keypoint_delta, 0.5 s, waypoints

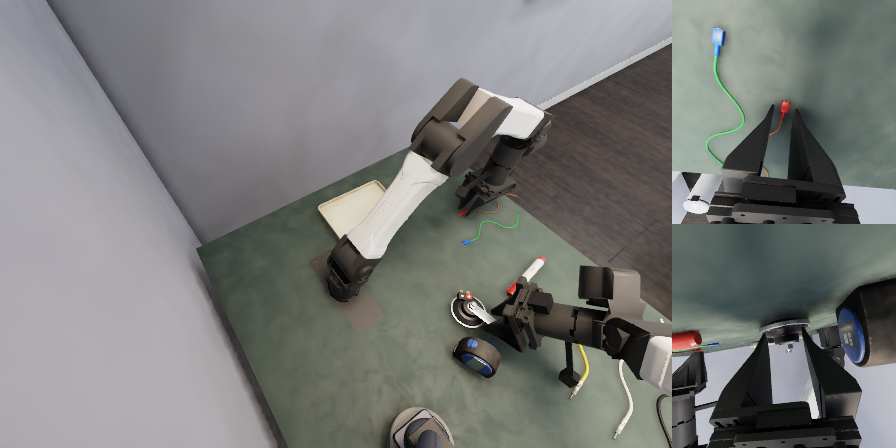R 310 608 212, -62 63 47, -61 -2 -79, 40. L 330 617 505, -5 100 -5, -49 2 87, 23. Camera 1457, 0 80 60, 100 0 0

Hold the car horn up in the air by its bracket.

R500500500 L500507500503499496499500504
